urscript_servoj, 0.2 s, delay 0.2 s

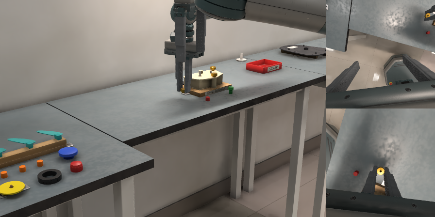R joints 90 9 -95 71 -89 85 -21, 689 12 42, 0 0 -100, 99 -11 0, 20. L joints 107 48 -88 108 105 -100 62, 559 259 229, 0 0 -100, 0 -100 0, 128. Torso joints 558. Camera 91 1384 491, 42 -85 -33, -90 -44 -1
servoj([1.5673, 0.1492, -1.6498, 1.2367, -1.5522, 1.4905, -0.3747]) # right
rq_move(216) # right
servoj([1.8589, 0.8292, -1.5322, 1.8796, 1.8321, -1.7481, 1.0777]) # left
rq_move(0) # left
set_torso([0.558])

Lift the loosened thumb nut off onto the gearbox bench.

servoj([1.5325, 0.1328, -1.6660, 1.2234, -1.5752, 1.4614, 0.0556]) # right
rq_move(255) # right
